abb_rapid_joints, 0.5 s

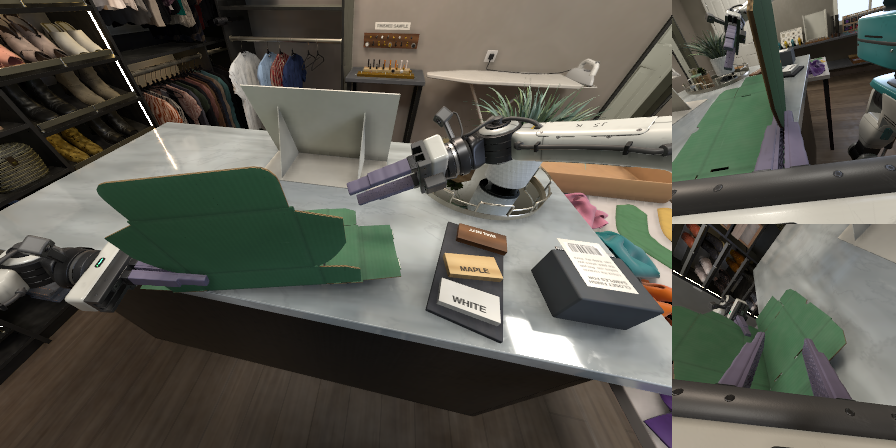R joints 109 39 -126 82 3 51 -37, 533 -48 144, -1 91 -42, 49 -37 -79, 56. L joints 9 71 -22 93 -28 76 -104, 384 245 68, 3 -98 -19, -100 -1 -9, 3. Torso joints 380. Base. Head 0 45. Camera 150 -2 432, 71 0 -70, 0 -100 0
T_ROB_R: MoveAbsJ [108.9,39.0,-126.4,81.6,3.2,51.4,-36.6], vmax, fine, tool0;
T_ROB_R: g_MoveTo 55.9;
T_ROB_L: MoveAbsJ [8.8,71.1,-22.2,93.0,-28.2,76.5,-104.2], vmax, fine, tool0;
T_ROB_L: g_MoveTo 3.1;
Set_torso [379.6];
Set_base [0.0,0.0,0.0];
Set_head [0.1,44.6];

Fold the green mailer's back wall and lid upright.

T_ROB_R: MoveAbsJ [99.2,35.7,-123.8,66.6,8.7,60.3,-23.1], vmax, fine, tool0;
T_ROB_L: MoveAbsJ [7.7,68.1,-22.5,88.1,-25.6,80.3,-106.1], vmax, fine, tool0;
T_ROB_L: g_MoveTo 0.0;
Set_torso [378.8];
Set_base [0.0,0.1,0.0];
